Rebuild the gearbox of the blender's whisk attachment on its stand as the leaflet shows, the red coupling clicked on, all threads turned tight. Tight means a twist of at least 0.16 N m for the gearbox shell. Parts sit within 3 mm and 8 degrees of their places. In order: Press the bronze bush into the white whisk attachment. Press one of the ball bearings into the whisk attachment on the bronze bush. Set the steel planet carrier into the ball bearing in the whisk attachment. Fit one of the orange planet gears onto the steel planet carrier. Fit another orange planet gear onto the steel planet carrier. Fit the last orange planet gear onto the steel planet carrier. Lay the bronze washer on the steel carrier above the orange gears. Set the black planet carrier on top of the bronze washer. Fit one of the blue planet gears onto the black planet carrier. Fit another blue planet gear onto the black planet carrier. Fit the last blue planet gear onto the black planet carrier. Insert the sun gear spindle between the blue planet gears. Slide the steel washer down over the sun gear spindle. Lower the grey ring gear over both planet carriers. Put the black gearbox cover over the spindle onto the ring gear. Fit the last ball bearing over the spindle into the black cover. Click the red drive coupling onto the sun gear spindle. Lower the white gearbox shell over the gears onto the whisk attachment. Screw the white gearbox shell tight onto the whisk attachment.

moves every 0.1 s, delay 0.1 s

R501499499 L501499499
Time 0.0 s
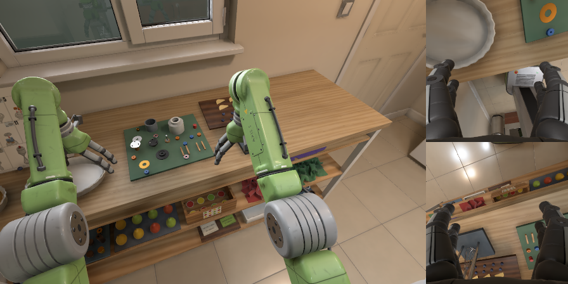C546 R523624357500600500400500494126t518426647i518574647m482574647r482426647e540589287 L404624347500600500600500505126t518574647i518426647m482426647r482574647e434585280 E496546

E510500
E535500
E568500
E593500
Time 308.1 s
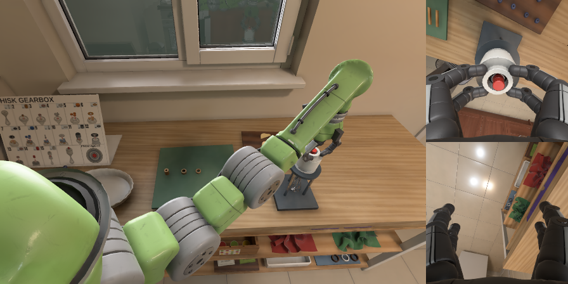C546 R646629276500600500463500593126t518426647i518574647m482574647r482426647e584593238 L577617353501600500599499515028t519523630i518479630m482480630r482522630e520583309 E528546

L497504499500532501500
Le499494500
Le499494500
Le499494500
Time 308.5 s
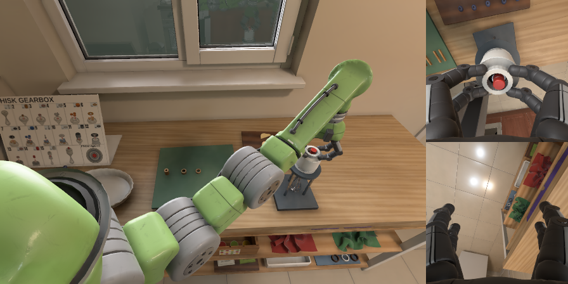C546 R646629276500600500463500593126t518426647i518574647m482574647r482426647e584593238 L577617353500600500597500477028t519523630i518479630m482480630r482522630e520583309 E528546

Le499494500
Le499494500
L498499500500500500500
hold
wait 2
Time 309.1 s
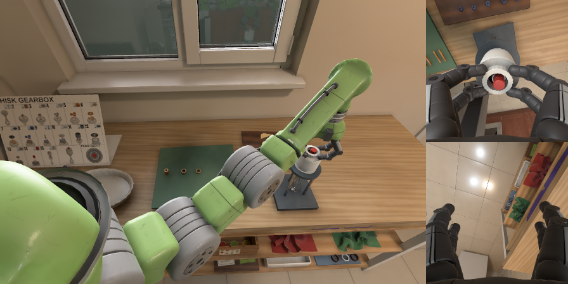C546 R646629276500600500463500593126t518426647i518574647m482574647r482426647e584593238 L577617353500600500597500477028t519522630i518479630m482480631r482522630e520583309 E528546

L498499499
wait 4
Lt500498499i500504498m500503499r500496498
Lt500501500i500500501m500500501r500500501
Li500499500m500499500r500501500
Lt500502500i500498500m500498500r500502500
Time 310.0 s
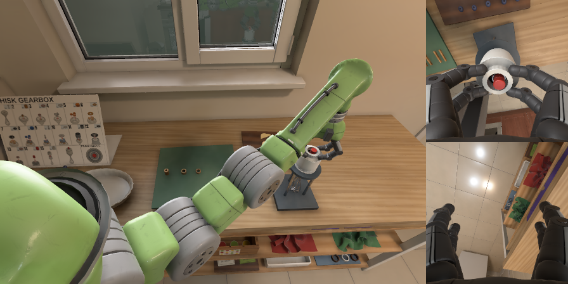C546 R646628276500600500463500593126t518426647i518574647m482574647r482426647e584593238 L577617353500600500597500477028t519523630i518479630m482480631r482522630e520583309 E528546

Lt500503500i500497500m500497500r500503500
Lt500503500i500496500m500496500r500504500
Li500497500m500496500
Lr500503500
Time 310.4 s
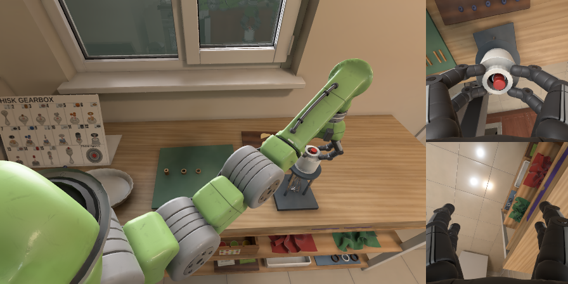C546 R646629276500600500463500593126t518426647i518574647m482574647r482426647e584593238 L577617353500600500597500477035t519526630i518475631m482477631r482525630e520583309 E528546

Lm500498500
Lm500498500r500502500
L498501499500492500500m500499500
L498503499500480500500m500501500
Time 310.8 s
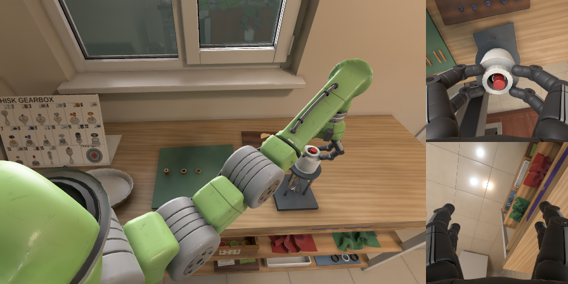C546 R646629276500600500463500593126t518426647i518574647m482574647r482426647e584593238 L577617353500600500598500482037t519527630i518474631m482474630r482527630e520582309 E528546

L498503499500467500500
L498502498500456500500r500501501
L498502499500451501500
L499501500500449501500m500501501r500501502
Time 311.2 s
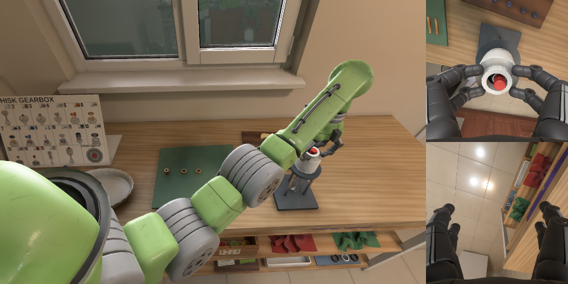C546 R647628276500600500463500593126t518426647i518574647m482574647r482426647e585593238 L577617353500600500595500533037t519527630i518474630m482475630r482527629e520581308 E528546

L499501500500449500500
L498502499500448500500
L497502499500448500500e499495499
L498502500500449500500e501500500
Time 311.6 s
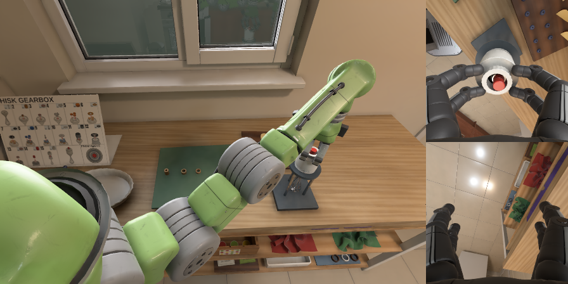C546 R646628276500600500463500593126t518426647i518574647m482574647r482426647e585593238 L577617353500600500536500593037t519527630i518474630m482475631r482527630e518575307 E528546

L498502500500449500500e502502501
L498502500500448501500e502501501
L498502500500448501500e502500501
L498502500500449500500m500500501e501500501
